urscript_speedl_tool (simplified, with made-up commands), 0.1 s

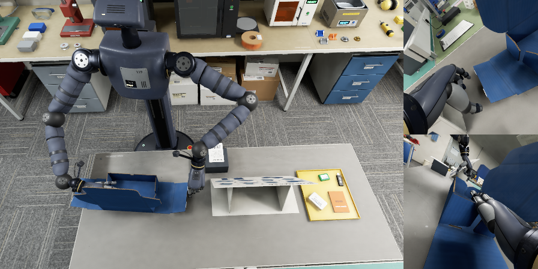R -455 1176 434, 52 85 -1, 82 -50 -26, 30, tips 56 104 74, 27 144 96, 4 153 102, -18 145 97, -40 122 86. L -52 1109 438, -10 99 4, 7 -3 100, 51, tips 15 -1 124, 15 -91 126, 6 -43 74, -10 -40 66, -22 -39 59. Base. Camera 1186, 0 83 56, 100 0 0

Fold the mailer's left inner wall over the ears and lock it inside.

right: speedl(in_tool([0.000, 0.000, 0.000, 0.00, 0.00, 0.00]), a=5)
right: rq_move(171)
right: set_thumb([0.000, 0.000, 0.000])
right: set_index([0.000, 0.000, 0.000])
right: set_middle([0.000, 0.000, 0.000])
right: set_ring([0.000, 0.000, 0.000])
right: set_little([0.000, 0.000, 0.000])
left: speedl(in_tool([-0.011, -0.010, 0.076, 0.00, 0.00, 0.00]), a=5)
left: rq_move(153)
left: set_thumb([0.000, -0.066, 0.003])
left: set_index([0.000, 0.067, 0.003])
left: set_middle([0.000, 0.000, 0.000])
left: set_ring([0.000, 0.000, 0.000])
left: set_little([0.000, 0.000, 0.000])
set_base([0.000, 0.000, 0.00])
